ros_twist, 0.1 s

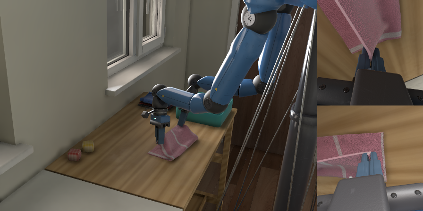R 452 -127 71, 17 24 -96, -1 -97 -24, 4. L 465 94 69, -14 21 -97, -82 53 23, 7. Base. Camera -154 1469 875, 39 -84 -39, -90 -43 4

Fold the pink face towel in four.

right_twist: {linear: {x: 0.048, y: -0.006, z: -0.044}, angular: {x: -0.01, y: 0.15, z: -0.02}}
right_gripper: {position: 0.000}
left_twist: {linear: {x: 0.050, y: -0.009, z: -0.039}, angular: {x: -0.08, y: 0.16, z: -0.27}}
left_gripper: {position: 0.005}
cmd_vel: {linear: {x: 0.000, y: 0.000}, angular: {z: 0.00}}
